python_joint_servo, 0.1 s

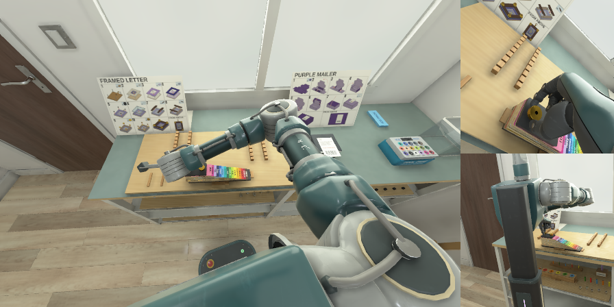R joints 73 18 -103 109 34 -93 112, 473 48 896, 0 0 -100, 97 -25 0, 9, tips 8 29 125, 21 62 125, 7 45 69, -10 42 62, -21 40 56. Torso joints 758. Base. Head -18 56. Camera 121 -24 1467, 53 -17 -83, -31 -95 0
arm.servo_j([1.282, 0.316, -1.791, 1.907, 0.599, -1.619, 1.959])
arm.gripper.move(0.009)
arm.move_thumb(0.008, 0.029, 0.125)
arm.move_index(0.021, 0.062, 0.125)
arm.move_middle(0.007, 0.045, 0.069)
arm.move_ring(-0.010, 0.042, 0.062)
arm.move_little(-0.021, 0.040, 0.056)
torso.move(0.758)
base.move(0.000, 0.000, 0.000)
head.move(-0.319, 0.977)

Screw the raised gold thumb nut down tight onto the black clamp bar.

arm.servo_j([1.282, 0.316, -1.791, 1.907, 0.600, -1.620, 1.960])
arm.gripper.move(0.000)
arm.move_thumb(0.018, 0.042, 0.121)
arm.move_index(0.017, 0.052, 0.121)
arm.move_middle(0.007, 0.045, 0.068)
